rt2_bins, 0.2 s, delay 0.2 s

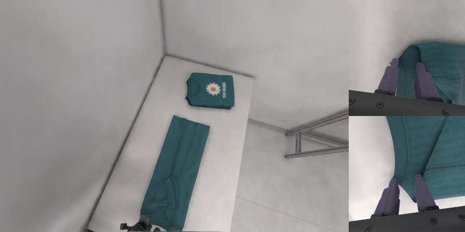R -92 8 26, 0 0 -100, 95 -32 0, 30. L -40 161 26, 0 0 -100, 95 -31 0, 30. Base. Head 0 69. Camera 216 0 1005, 36 0 -93, 0 -100 0

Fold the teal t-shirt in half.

0 128 127 125 128 128 128 175 127 127 125 128 128 128 173 128 128 128 128 128
